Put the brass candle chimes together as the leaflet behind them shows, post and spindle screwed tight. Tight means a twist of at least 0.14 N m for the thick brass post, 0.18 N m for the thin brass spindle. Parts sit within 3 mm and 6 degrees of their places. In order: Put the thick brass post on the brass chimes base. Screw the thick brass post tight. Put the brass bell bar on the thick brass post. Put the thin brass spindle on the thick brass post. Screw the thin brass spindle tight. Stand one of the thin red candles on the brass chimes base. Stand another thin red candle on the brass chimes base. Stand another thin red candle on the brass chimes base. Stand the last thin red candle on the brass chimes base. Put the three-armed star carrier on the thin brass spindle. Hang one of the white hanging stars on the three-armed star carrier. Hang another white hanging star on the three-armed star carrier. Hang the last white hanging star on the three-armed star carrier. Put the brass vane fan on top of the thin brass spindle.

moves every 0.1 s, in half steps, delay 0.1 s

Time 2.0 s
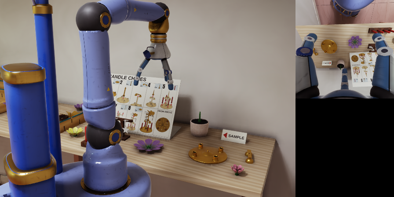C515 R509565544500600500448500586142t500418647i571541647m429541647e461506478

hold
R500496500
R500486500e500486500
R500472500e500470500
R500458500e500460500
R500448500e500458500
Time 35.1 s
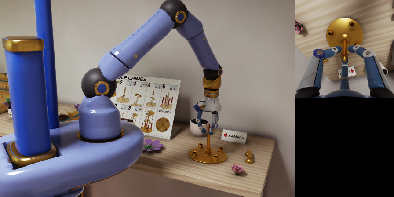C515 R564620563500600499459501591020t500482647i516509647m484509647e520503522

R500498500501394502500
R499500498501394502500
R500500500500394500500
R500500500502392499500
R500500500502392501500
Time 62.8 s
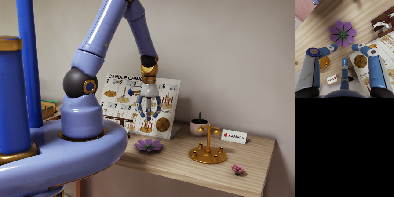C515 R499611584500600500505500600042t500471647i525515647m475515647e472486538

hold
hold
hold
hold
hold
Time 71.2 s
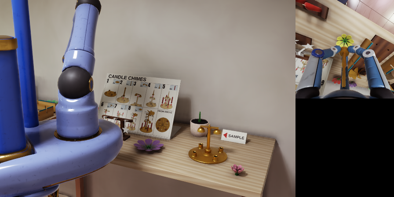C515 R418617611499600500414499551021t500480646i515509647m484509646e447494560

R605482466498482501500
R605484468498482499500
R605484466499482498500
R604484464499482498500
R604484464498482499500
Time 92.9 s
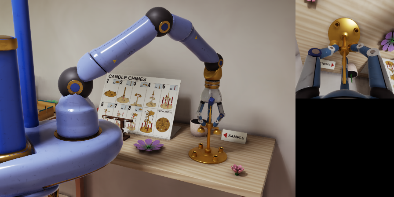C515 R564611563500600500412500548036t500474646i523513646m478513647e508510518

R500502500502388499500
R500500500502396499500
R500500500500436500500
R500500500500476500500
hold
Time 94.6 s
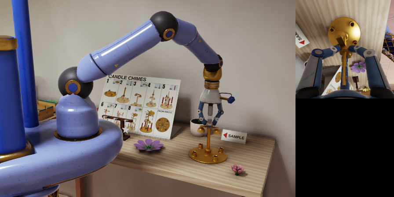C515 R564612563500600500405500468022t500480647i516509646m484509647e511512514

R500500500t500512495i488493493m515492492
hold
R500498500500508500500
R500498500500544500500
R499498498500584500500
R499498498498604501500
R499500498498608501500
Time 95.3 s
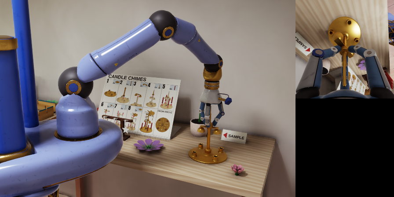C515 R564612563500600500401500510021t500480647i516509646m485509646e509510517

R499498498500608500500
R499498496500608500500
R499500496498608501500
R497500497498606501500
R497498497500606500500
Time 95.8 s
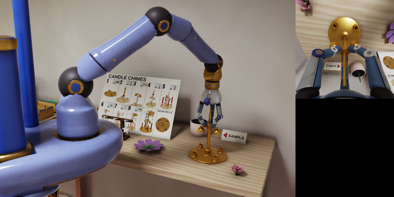C515 R565612563500600500456500590021t500481646i516510646m485509646e505508524

R497498497500608500500
R495500497499608502500i489492494m513491493
R496500499499606502500
R496500499500608500500
R496498499500608500500
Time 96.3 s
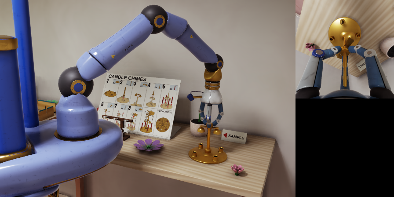C515 R565612562500600500553500585021t500481646i516510646m485510646e502507531

R496498499498606501500
R496500499499606502500i487491493m513490493
R496500501500608500500
R496500501500608500500
R496498501500608500500
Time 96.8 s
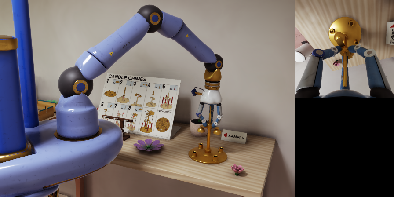C515 R565612562500600500600500501021t500481646i517510646m485509646e499507539

R496498501500608500500
R496500501500608500500
R498500501500606500500
R498500501500606500500i487492493m511490493
R499500502500606500500
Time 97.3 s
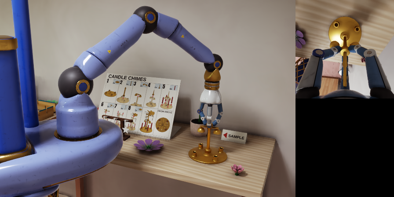C515 R564612562500600500554500416021t500481646i517509646m486509646e495508546

R499498502498608501500
R498498501498608501500
R500500500500608500500
R500500500500606500500
R500500500498606501500
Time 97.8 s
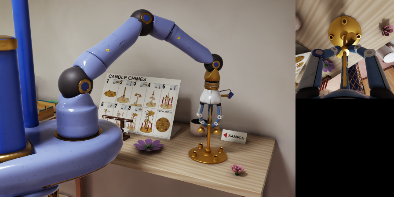C515 R564612562500600500457500410021t500481646i517509646m485508646e493512553

R500500500498600501500
R499498498500562500500
R499498498500522500500
Rm511492494
hold
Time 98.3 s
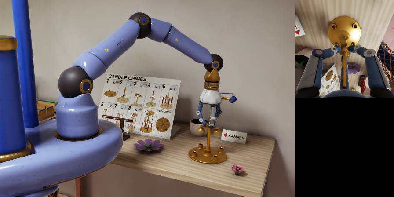C515 R564612563500600500415500448021t500480646i517509646m485508646e491514556

Rt500508496i490494495m508494496
Rt500503499i497498499m503498499
Rt500499500i501500500m499500500
Rt500499500i501501500m499501500
Rt500498500i502501500m499501500
Rt500498500i502501500m498501500
Rt500496500i504502500m495503500
Rt500496500i503502500m495504500
Rt500498500m496503500
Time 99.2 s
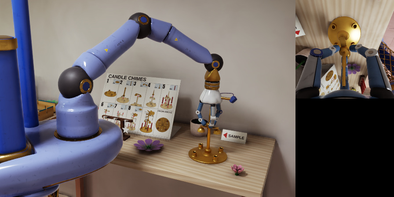C515 R564612562500600500415500448032t500475647i521512646m479511647e491514556

Ri501501500
R500500500500498500500i501501500
R500496500500490500500
R500494500500474500500
R500494500500444500500
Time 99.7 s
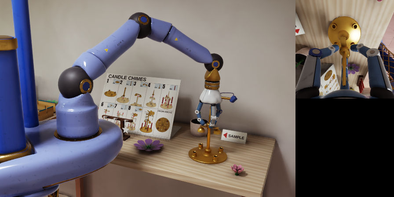C515 R564611562500600500420500440035t500474647i522513646m478513647e491513555

R500498500500418500500
R499498498502406499500
R500498500502402499500
R500500500502402499500
R500500500502402499500
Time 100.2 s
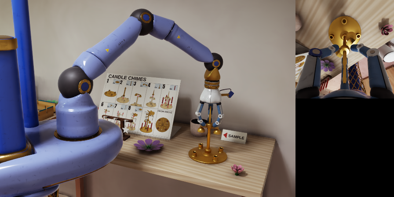C515 R564611563500600500493500400035t500474647i522513646m478513647e494510549

R499500498500402500500
R500498500500402500500
R501498502502402499500
R500500500502404499500
R499502498502404499500
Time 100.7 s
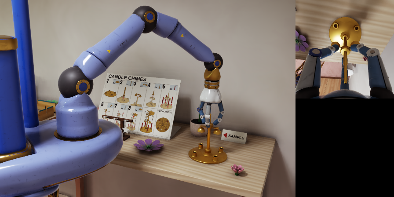C515 R564611562500600500576500435035t500474647i522513646m478513647e496507543

R500502500500402500500
R500502500500402500500
R500500500502410499500
R500500500502444501500
R500500500500480500500
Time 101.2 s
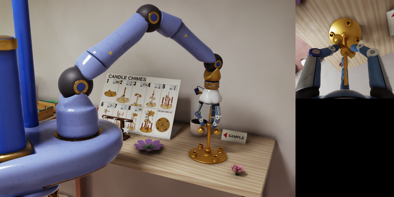C515 R564612562500600501600500508035t500474647i522513646m478513647e499506537

hold
R500498500500500500500
hold
hold
hold
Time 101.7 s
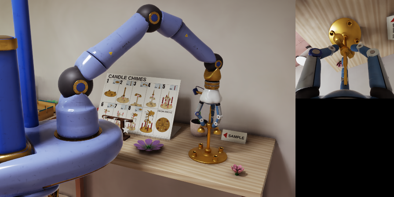C515 R564612563500600501600500509035t500474647i522513646m477513647e499506537

hold
R502500499t500506500i496498500m505497500
R504500499
Rt500506500i496498500m505497500
Rt500506500i496498500m505497500
Rt500501499i496498500m505497499
Rt500500499i498499500m501499499
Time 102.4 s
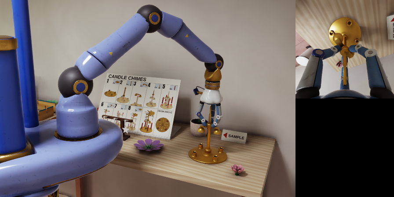C515 R565612562500600501600500509024t500480648i518511647m483510647e500507537

Rt500508496i492495496m509495495
Rt500516494i485491492m516491491
R500500500t500520491i479488487m522488487
hold
Rm520487488
Rt500513494i487491493m513490492
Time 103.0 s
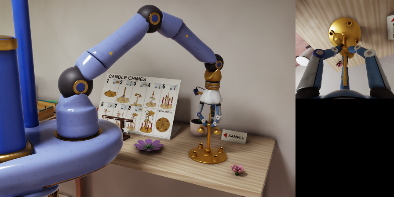C515 R565612562500600501600500509020t500482647i516510646m485509646e500507537

R500498500500502500500
R500498500500516500500
R500498500500534500500
R500498500500554500500
R500498500498570501500
R501498502499578502500t500514494i486491492m514490492
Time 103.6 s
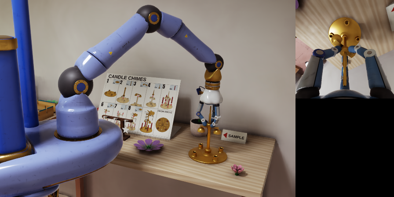C515 R565612562500600501598500478021t500482647i516510646m485509646e499507539

R501498502500580500500t500516492i484489490m516488490
R500498500500574500500t500518491i482488489m519487488
R500498500500566500500i481488489
R500498500500554500500
R500498500498542501500t500517491i484489490m517488489
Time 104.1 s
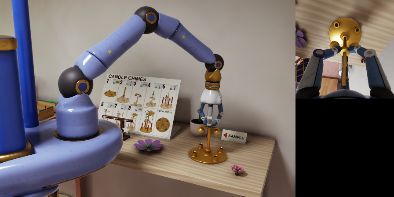C515 R565612562500600501562501422020t500482647i516510646m485509646e497508544

R500498500498532501500t500518491i482487489m519487488
R500498500500528500500t500513494i488491493m513490492
R500498500500528500500
R502498499500526500500m513489492
R502498501500526500500t500515493i485490492m515488491
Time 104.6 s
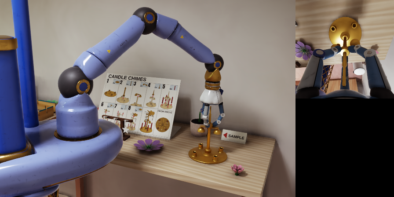C515 R565612562499600501536501407021t500481647i517509646m485509646e496509546

R501498502500526500500t500517491i483490490m517487489
R502496499500526500500t500519491i481489489m519485488
R502496499500526500500m518484488
R502496499500526500500
R500496500500528500500
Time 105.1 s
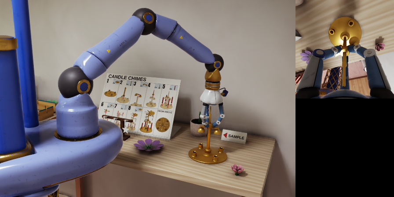C515 R565612562499600501513501401020t500482647i517508645m485510646e495510548

R500496500500528500500
R502498501500526500500i480491489m517483487
R502498499500526500500
R502496499500526500500m516481487
R502496501500520500500
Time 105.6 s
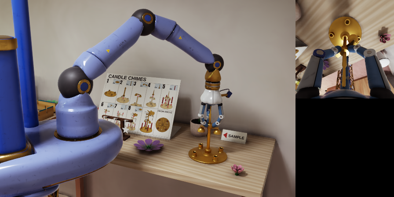C515 R564612562499600501488501401020t500482647i517508645m486511646e494510549

R502496501499514498500
R502496499499510498500i480492489m515480488
R502496499500510500500
R502496499500510500500
R502496499500510500500
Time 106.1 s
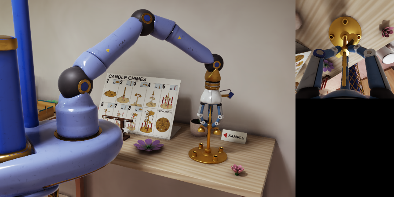C515 R564612563499600501477501403020t500482647i517508646m486510646e494511550

R502496499500508500500t500519490i479493489m514479487
R502498499500508500500
R502496499499510498500
R500500500500498500500
Ri479494489m514478487
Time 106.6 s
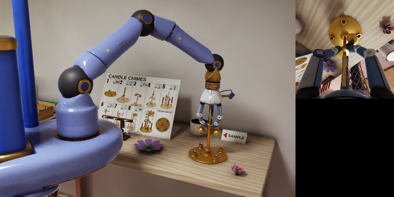C515 R564612563499600501470501405020t500482647i517508646m486510646e494511550

hold
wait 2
Rt500514493i484495493m513486491
Rt500505498i494498498m504494498
Rt500499500i501500500m499500500
Rt500499500i501501500m499500500
